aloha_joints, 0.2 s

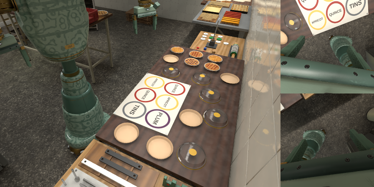R joints 113 58 -106 99 -113 102 -3, 470 -325 406, 10 2 -99, 18 -98 -1, 110. L joints 113 58 -107 98 -113 103 -4, 469 336 400, 8 -1 -100, -17 -99 0, 110. Torso joints 515. Base. Camera 1218 -305 790, -58 47 -66, 63 78 0
[1.965, 1.020, -1.872, 1.710, -1.980, 1.795, -0.065, 1.00, 1.967, 1.011, -1.854, 1.726, -1.976, 1.789, -0.051, 1.00, 0.515, 0.000, 0.000, 0.000]

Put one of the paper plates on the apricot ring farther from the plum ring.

[1.948, 1.033, -1.834, 1.726, -2.005, 1.820, -0.068, 1.00, 1.956, 1.022, -1.827, 1.742, -1.994, 1.807, -0.051, 1.00, 0.494, 0.000, 0.000, 0.000]
